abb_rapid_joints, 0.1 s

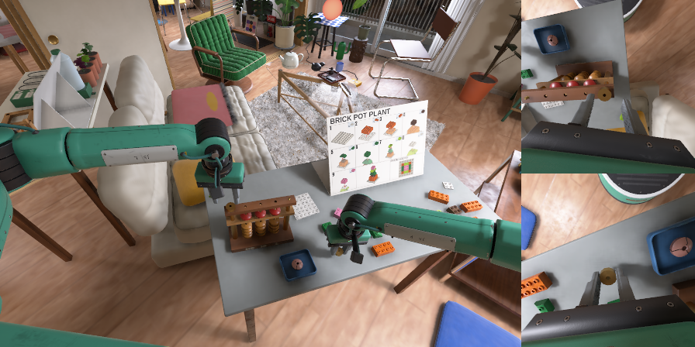R joints 61 39 -98 96 -116 68 -129, 524 -189 804, -1 1 -100, -21 98 1, 26. L joints 78 41 -92 109 -103 82 -108, 538 152 998, 2 -3 -100, -5 100 -3, 46. Torso joints 760. Base. Head 7 47. Camera 136 8 1550, 67 8 -74, 12 -99 0
T_ROB_R: MoveAbsJ [61.5,38.8,-97.7,95.5,-115.8,67.6,-128.8], vmax, fine, tool0;
T_ROB_R: g_MoveTo 26.1;
T_ROB_L: MoveAbsJ [77.7,40.8,-91.6,109.1,-102.8,81.6,-107.9], vmax, fine, tool0;
T_ROB_L: g_MoveTo 46.3;
Set_torso [759.6];
Set_base [0.0,0.0,0.0];
Set_head [7.0,47.1];

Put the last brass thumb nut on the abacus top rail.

T_ROB_R: MoveAbsJ [65.4,39.0,-96.5,99.1,-112.8,71.8,-130.3], vmax, fine, tool0;
T_ROB_R: g_MoveTo 0.1;
T_ROB_L: MoveAbsJ [76.1,47.2,-89.0,114.4,-104.3,78.0,-88.6], vmax, fine, tool0;
Set_head [6.8,47.1];
